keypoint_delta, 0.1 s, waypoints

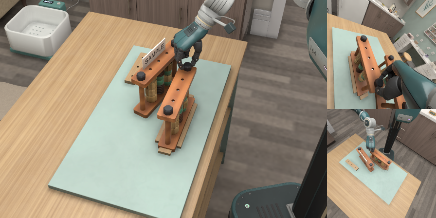R 75 871 1034, 0 100 0, -91 0 -41, 12, tips 14 28 125, 15 65 125, 6 45 70, -10 42 62, -21 40 56. Base. Camera 1064, 0 72 69, 100 0 0

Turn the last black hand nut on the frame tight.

R501500500505499502494499497t503496500i500505500m500500499r500500499l500500500 B500500500
